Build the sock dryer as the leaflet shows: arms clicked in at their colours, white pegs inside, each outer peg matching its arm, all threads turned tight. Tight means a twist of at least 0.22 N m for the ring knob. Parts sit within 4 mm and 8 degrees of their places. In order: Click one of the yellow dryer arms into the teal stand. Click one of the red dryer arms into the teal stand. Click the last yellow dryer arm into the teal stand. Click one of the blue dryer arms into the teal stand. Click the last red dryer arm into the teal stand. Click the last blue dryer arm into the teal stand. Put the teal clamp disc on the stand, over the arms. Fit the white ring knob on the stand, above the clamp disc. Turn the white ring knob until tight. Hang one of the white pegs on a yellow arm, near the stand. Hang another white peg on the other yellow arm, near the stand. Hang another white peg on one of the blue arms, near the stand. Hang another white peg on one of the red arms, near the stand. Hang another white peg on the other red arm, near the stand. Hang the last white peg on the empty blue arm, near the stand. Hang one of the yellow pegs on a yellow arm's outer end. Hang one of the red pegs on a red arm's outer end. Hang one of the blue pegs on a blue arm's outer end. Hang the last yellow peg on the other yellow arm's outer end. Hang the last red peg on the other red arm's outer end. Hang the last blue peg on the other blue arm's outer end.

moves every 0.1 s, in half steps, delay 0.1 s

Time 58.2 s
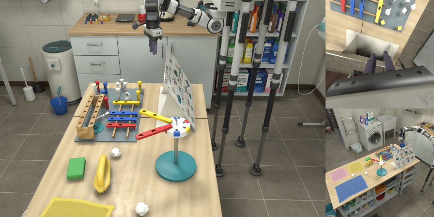C535 R489646586500600500454500589023e500607673

hold
hold
hold
hold
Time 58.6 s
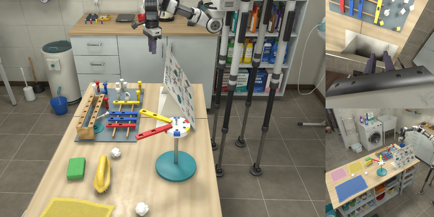C535 R489646586500600500454500589023e499607675

hold
hold
R496508498500502500513
R487518495500506500500
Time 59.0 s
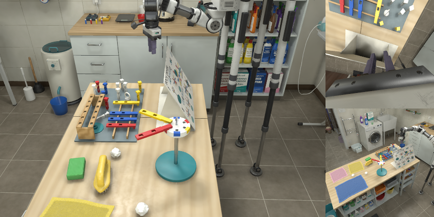C535 R489646587500600500454500589023e499607675

R475540491500510500500
R464558486500516500500
R456576483500520500500
R450584483500522500500
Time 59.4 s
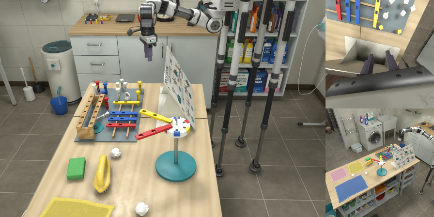C535 R483656585501600500462500593036e498611673

R448588481500524500500
R448588481498524502500
R450588481498522502500
R448588481500522500500
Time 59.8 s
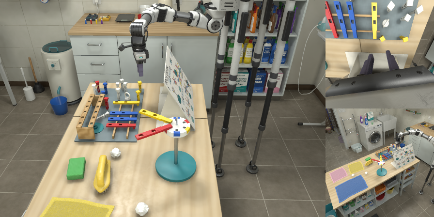C535 R471675581500600500479500598036e496620668

R448588479500524500500
R448586481500522502500
R454580485500520502500
R464570486498516502500
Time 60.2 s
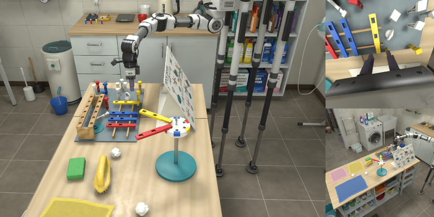C535 R460694577501600501496499600036e496631660

R481550492498510502500
R492532497
R498514498
hold
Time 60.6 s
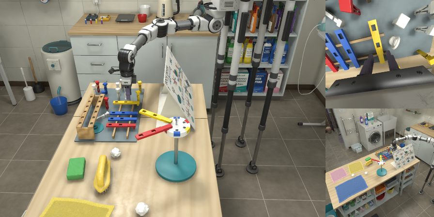C535 R456704575500600500502500600036e497638656

hold
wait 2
R500510500
R500522500
R500530500
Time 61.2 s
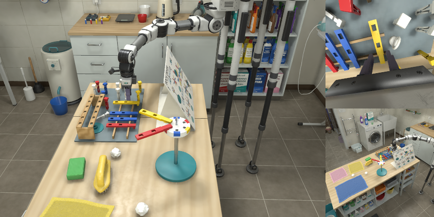C535 R456705575500600500502500600036e497639656

R500532500
R500528500
R500522500500500500464
R500514500
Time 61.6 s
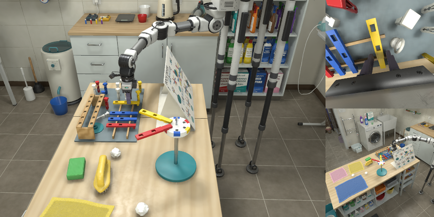C535 R456711575500600500502500600036e497642655

hold
hold
hold
hold
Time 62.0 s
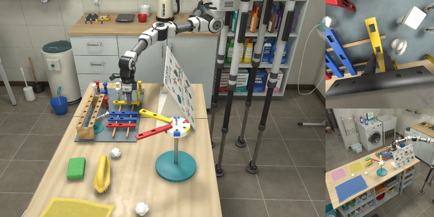C535 R456713575500600500502500600021e497643655

R500498500
R500488500
R500472500
R504448502500496500500
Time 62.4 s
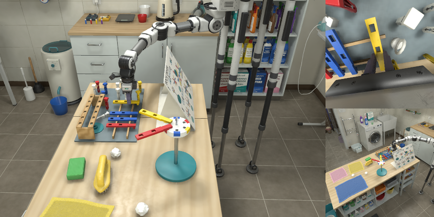C535 R456712575500600500502500600021e497642655

R510430501500488500500
R524422499500464500500
R538424500502442498500
R545424503502432498500
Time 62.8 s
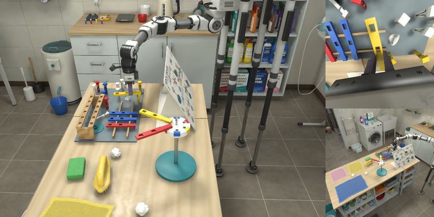C535 R460697575499600500483500599021e497635658

R546424501500430500500
R546424501500430500500
R547426503502430498500
R548426501502430498500
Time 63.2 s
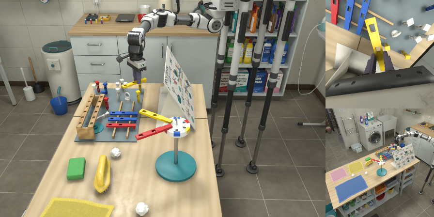C535 R470680576500600500436500576021e496626662

R546426501500430500500
R545428503500432500500
R545430503500432500500
R542434499500430498500
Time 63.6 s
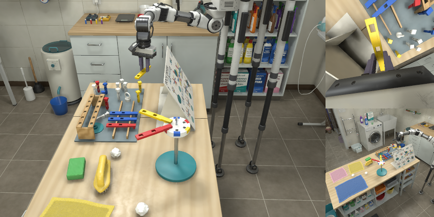C535 R480664576499600500406499534021e497618664

R542440499502430498500
R540444502502430500500
R538448502500432500500
R536452502500432500500
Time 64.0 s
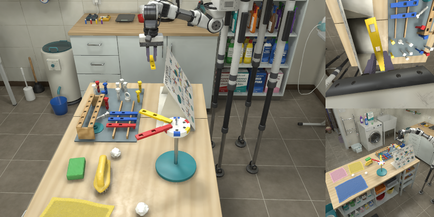C535 R489651576500600500402500481021e499613664

R538454502500436500500
R552450500500446500500
R566446501502452500500
R577460502502450500500
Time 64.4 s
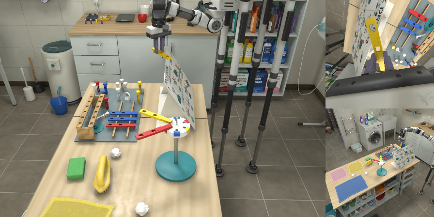C535 R499640577500600499420499441021e501609664

R577482504500446500500
R557496502500456500500
R534502502502472498500
R518502500502488498500
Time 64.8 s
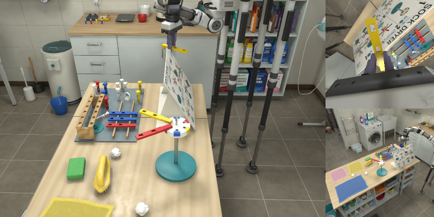C535 R513636577499600500445499417021e502607663

hold
R500500500500500500500
R498500500
B499501500
B496506500
B490514500
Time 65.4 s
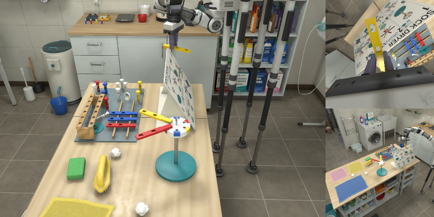C535 R515636577500600500447500415021e503607662

B483523500
B477530499
B475533499
B475533499
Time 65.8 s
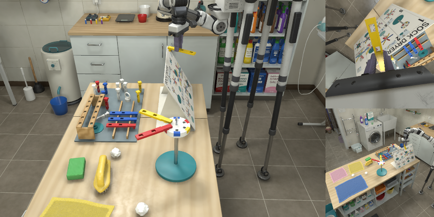C535 R522637569500600500447500415021e510607654

B477530500
B482524500
B489515500
B496506500
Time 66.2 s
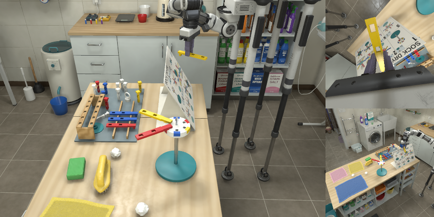C535 R532637558500600500447500415021e520607641

B500503500
B501506500
B500512500
B500517500
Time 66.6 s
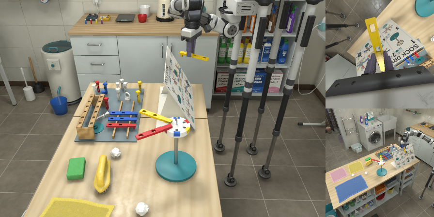C535 R533636555500600500447500415021e521607639

B500522500
B500526500
B499530500
B499534500
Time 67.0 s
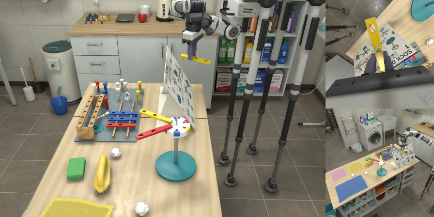C535 R534636545500600500447500415021e522607630

B500537500
B500539499
B500540499
B500541500
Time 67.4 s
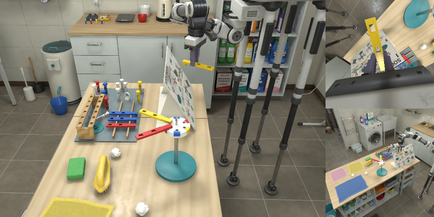C535 R535637530500600500447500415021e523607614

B500543500
B500543500
B499543500
B499542500
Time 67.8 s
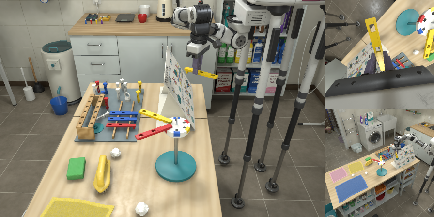C535 R536637511500600500447500415021e524607596

B500541500
B500539500
B500536500
B500533500
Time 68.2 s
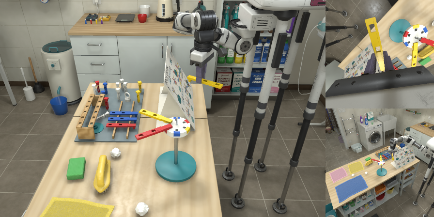C535 R538637493500600500447500415021e526607578

B500530500
B500527500
B500523500
B500518500
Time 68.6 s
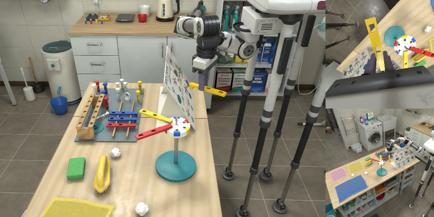C535 R538637480500600500447500415021e527607565

B500513500
B500508500
B500504500
B503505500
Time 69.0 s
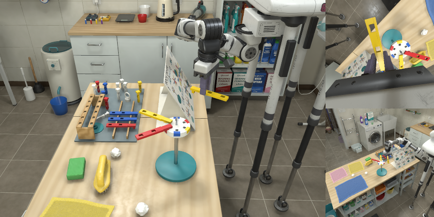C535 R539637474500600500447500415021e527607559

B509513500
B515523500
B519530500
B521533500
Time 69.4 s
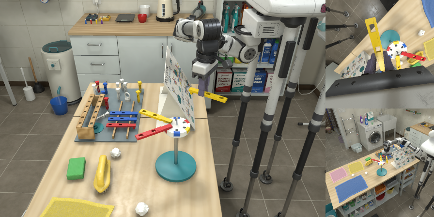C535 R536636469500600500447500415021e524607553

B519530499
B515523499
B509514500
hold
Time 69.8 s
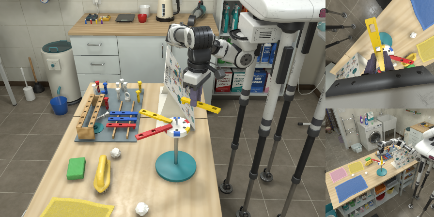C535 R528637455500600501447500415021e517607540

hold
hold
hold
hold
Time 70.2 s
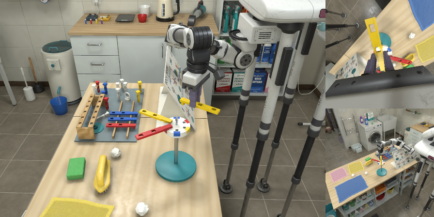C535 R528636454500600500447500415021e516607539

hold
hold
R502508500
R502522498
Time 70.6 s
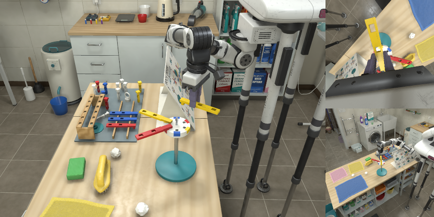C535 R528637454500600500447500415021e516607539

R504544498
R506564497
R508574495
R508574495
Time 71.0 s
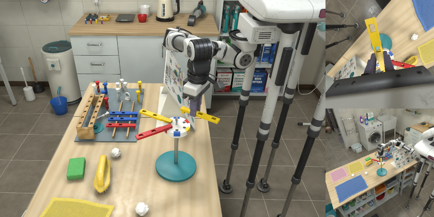C535 R529648454500600500447500415021e514611539

R506554497
R502534498
R502514500
R502504500
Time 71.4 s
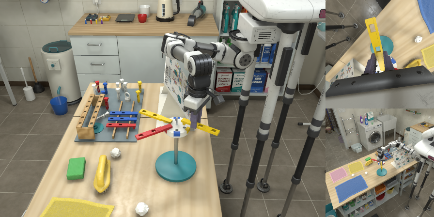C535 R530658453500600500447500415021e512617540

hold
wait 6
R500506502500498500500
R500512502
R498518502500498500500
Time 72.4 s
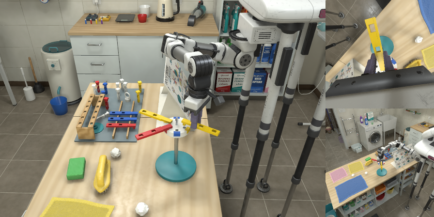C535 R530659453500600500447500415021e512617540

R498520500
R500522500
R500522500
R498520500
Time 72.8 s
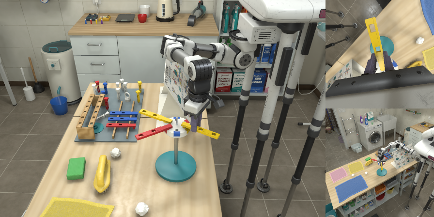C535 R530663453500600500448500414021e511619540

R498518500
R498524500
R498526500
R498518500
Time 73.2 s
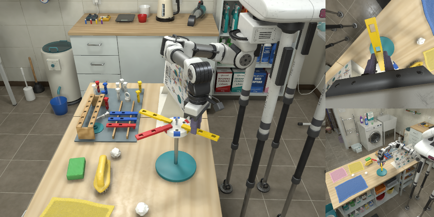C535 R530664453500600500448500414021e511620540

R498510500
R498502500
R498496502
R498494502
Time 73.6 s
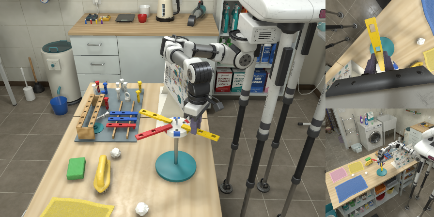C535 R530664453500600500448500414021e511620541

hold
hold
R498494500500500502510
R498494500500500502506
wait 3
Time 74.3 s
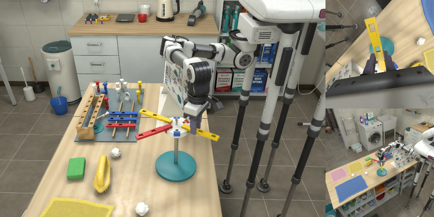C535 R530664453500600499448500415031e511620541

R502500500
R502496500
R500490500
R500478500
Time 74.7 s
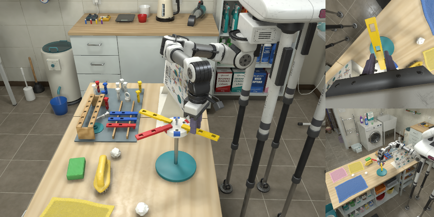C535 R530663453500600500448500414027e511620541

R500466500
R500464500
R500472500
R500484500
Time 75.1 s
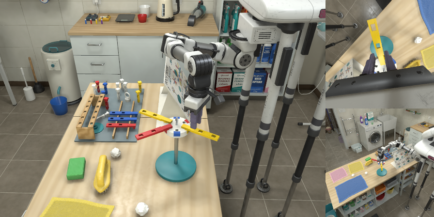C535 R530657453500600500448500414027e512616540

R500494500
hold
hold
B498497501
B493490505
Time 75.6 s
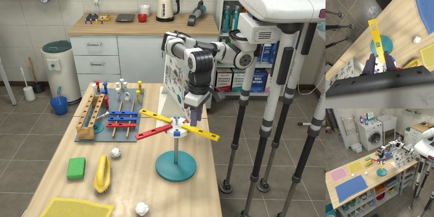C535 R530655453500600500448500414027e512615540

B487481511
R502496504500500500500 B482473516
B479468518
B479469517
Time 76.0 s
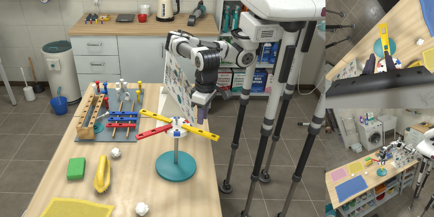C535 R538655457500600500451500413027e518615543

B483474514
B489483509
B495493504
B499497502
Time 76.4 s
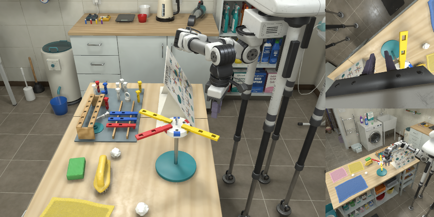C535 R550654465500600500455500411027e526615550

B499495503
B498490505
B496485508
B495480510
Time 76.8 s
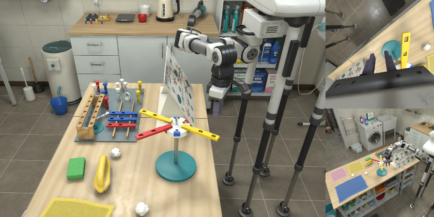C535 R551655466500600500455500411027e526615551

B494476512
B494472514
B493468516
B492466517
